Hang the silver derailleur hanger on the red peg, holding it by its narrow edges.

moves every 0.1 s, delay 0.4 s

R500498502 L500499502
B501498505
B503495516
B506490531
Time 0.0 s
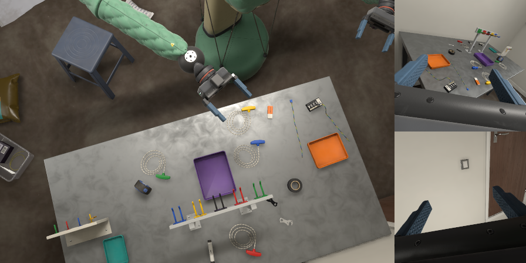C580 R525742309568507427572512568110e387736426 L661781381459512409409483538110e710871507

B509485546
B511481558
B513478566
L500498502 B513477570
B513477570
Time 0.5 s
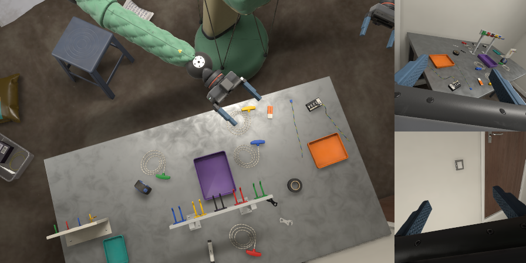C580 R536741304573507432567512573110e390736416 L667781386465512407407483532110e709871512

B513478567
B512481559
B509484547
B506489532
B503495516
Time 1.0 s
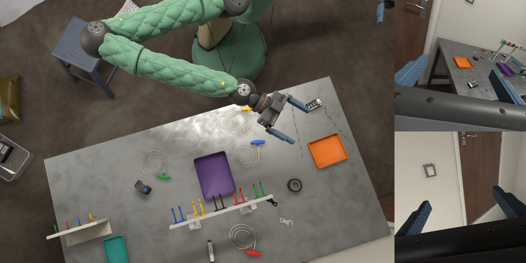C580 R579742293587507451548512587110e410736367 L687781404489512401402483509110e697871536

hold
hold
hold
hold
hold
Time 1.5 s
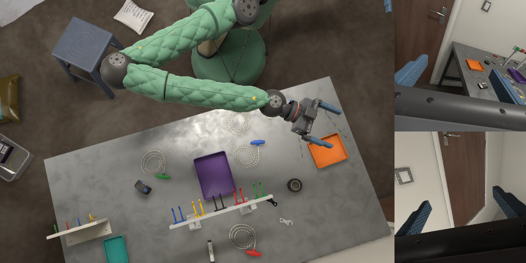C580 R602742291592507462537512592110e428735341 L695781415501512401401483497110e687871550

hold
hold
R499503497505501500500
R499510490511501501500
R499518482518502502500
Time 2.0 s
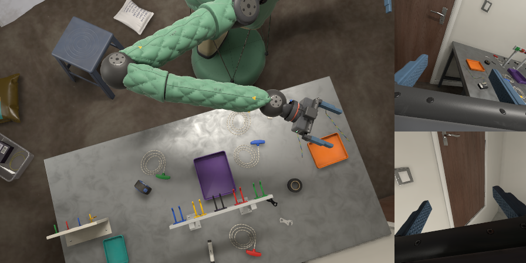C580 R602742291592507462537512592110e428736340 L695781415501512401401483497110e687871549

R498523477523503503500e516462503 L500499501
R497525476525504503500
R497522478523505503500
R497521479521506503500
R497520479521506503500
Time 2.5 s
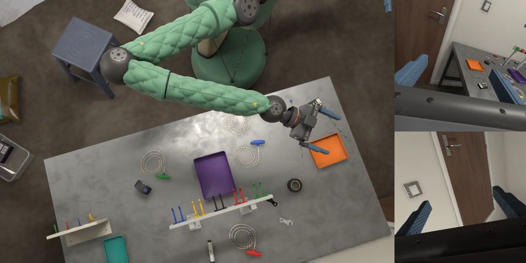C580 R602748285591516463539494592110e430729341 L695781415501512401401483497110e687871549

R497520479521507503500
R497520479520508503500e549447503
R497522478521509503500e555452500
R496524477522510503500e562454498
R496525475523511504500e569457496
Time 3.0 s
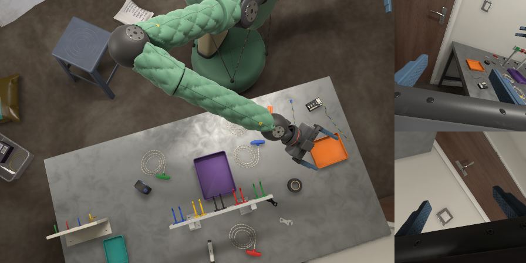C580 R600761272587536465548460578110e444703346 L695781415501512401401483497110e687871549

R496527473525514505500e575464492
R496529472526516506500e578472489
R495531471526518506500e579481485
R494532470525519506493e574491481
R494533469524521507500e564502476
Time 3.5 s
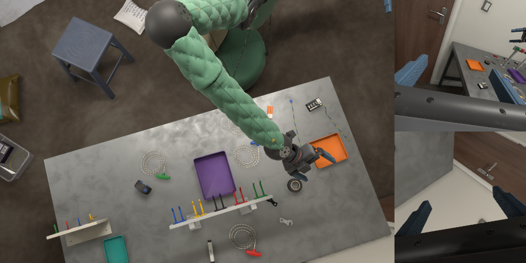C580 R599774259578555469563436545110e473676347 L695781415501512401401483497110e687871549

R494533470523522507486e553511473
R494533471523524508500e551515471
R494534471522525509493e552519470
R495534472520526509500e552522471
R495536473519528509493e552527471
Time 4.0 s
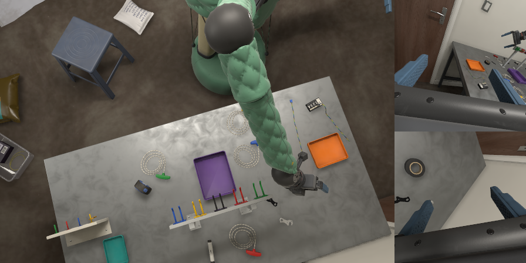C580 R597793242561576476576436489096e509668339 L695781415501512401401483497110e687871549

R495535474517528510500e551530472
R494535475516528511493e550534472
R494536476514529511500e549538473
R494537476512529512494e548542473
R494537477511530513500e547546474
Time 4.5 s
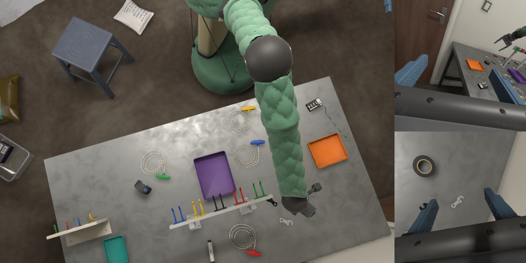C580 R594815225535593487562466429082e538681322 L695781415501512401401483497110e687871549

R495535479509529512497e544548476
R497529484506524510500e534543480
R498519489503516507500e519533484
R498508495502509504500e510522489
R498502500e507514493
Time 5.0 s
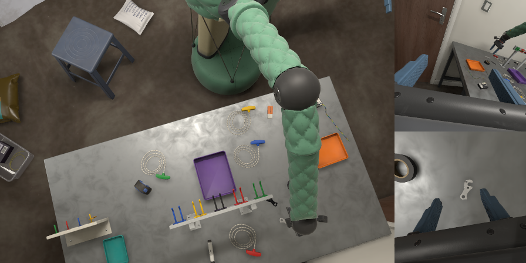C580 R591833213512599496524494403066e556696312 L695781415501512401401483497110e687871549

Re505509496
R499498501499500500500
R500498501
R500498501500500500492
R500500501500501500500
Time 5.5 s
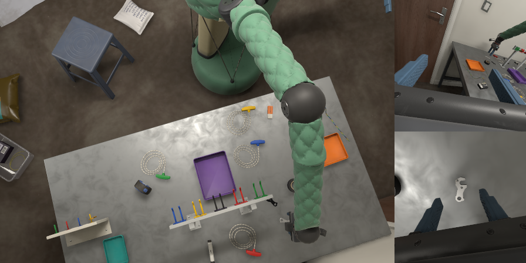C580 R590841208502600501503501400066e564708306 L695781415501512401401483497110e687871550

R501503500500503500481e501512493
R504510500500505500500e498517490
R505517499499508499500e498521488
R505519499499508499500e498522488
R503516500500506500500e496520488
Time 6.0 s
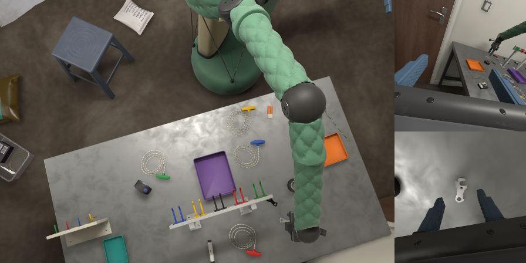C580 R590842208502600500502500400049e564708306 L695781415501512401401483497110e687871550

R501511501500504500500e495517490
R501506501e496514492
R500503502e497513493
R500501502e497511494
Re499510495
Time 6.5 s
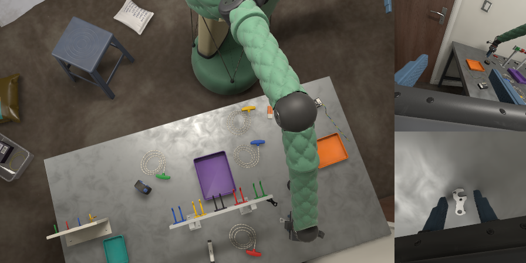C580 R592851207502600500490500400047e560714301 L695781415501512401401483497110e687871549

R499500501500501500469
hold
hold
hold
hold
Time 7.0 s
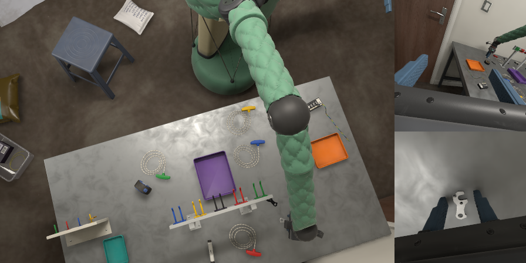C580 R593853207502600500489500401047e556716299 L695781415501512401401483497110e687871550

hold
hold
R500500502500500499490
hold
hold
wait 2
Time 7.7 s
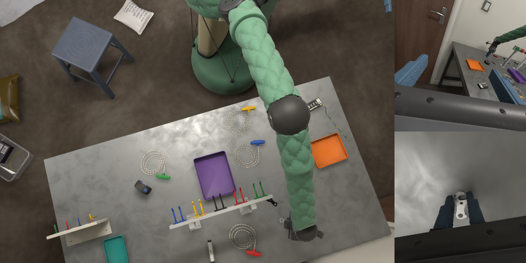C580 R592853207502600500488500401023e556717299 L695781415501512401401483497110e687871549

R499498502500500500500
R500495504e497504498
R500488512e489496500
R500481520500501499500e484487504
R500478530e480482507
R500479536500502499500e475481507
R499481539500502499500e473482508
